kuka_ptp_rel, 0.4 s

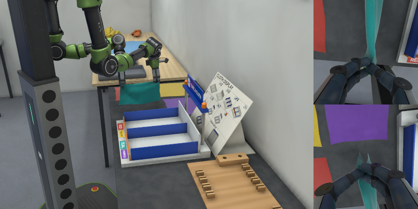R joints -12 1 99 27 -71 126, 516 -94 185, 8 -6 -99, -48 -88 2, 0, tips 0 -13 143, 12 -1 142, -12 -2 145. L joints -29 -7 108 39 -98 97, 342 0 184, 2 1 -100, -48 -88 -2, 0, tips 0 11 145, 12 -1 147, -12 0 146. Torso joints 837. Base. Camera -514 -1456 795, 55 73 -41, 79 -61 -2

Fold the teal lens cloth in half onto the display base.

R: PTP_REL {A1 0.26, A2 -1.37, A3 4.98, A4 -1.42, A5 -1.61, A6 -0.73}
L: PTP_REL {A1 -1.69, A2 1.07, A3 2.67, A4 0.13, A5 -1.91, A6 3.98}
